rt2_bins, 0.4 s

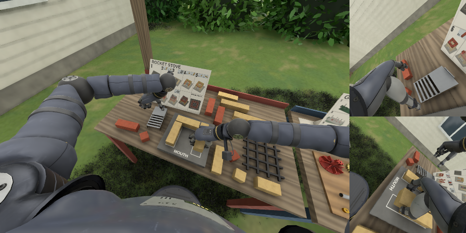R 379 -55 920, 0 0 -100, 17 98 0, 42, tips 14 18 124, 23 74 125, 7 75 125, -10 43 56, -22 42 51. L 525 228 975, 0 -1 -100, -5 -100 1, 96, tips 15 12 123, 24 -106 124, 6 -106 125, -10 -40 66, -22 -39 60. Base. Camera 123 15 1466, 59 12 -80, 21 -98 0

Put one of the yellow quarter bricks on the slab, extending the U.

0 128 128 101 128 128 128 184 129 129 128 128 128 128 128 128 128 128 128 128 128 128 128 128 128 128 128 128 128 0 128 128 128 128 128 128 128 128 128 128 128 128 128 128 128 128 128 128
